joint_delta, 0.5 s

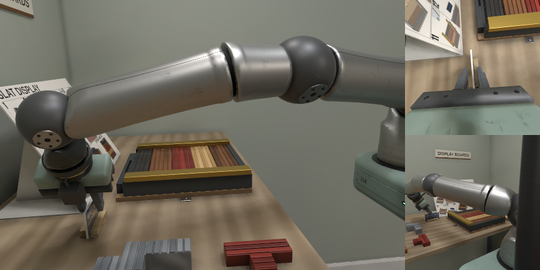R joints -27 77 -47 36 12 81 -81, 743 45 899, -2 -57 -82, -100 3 0, 21. Torso joints 526. Base. Camera 595 585 1150, -12 -96 -23, -99 13 -3

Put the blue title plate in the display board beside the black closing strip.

R499489500502496507495479
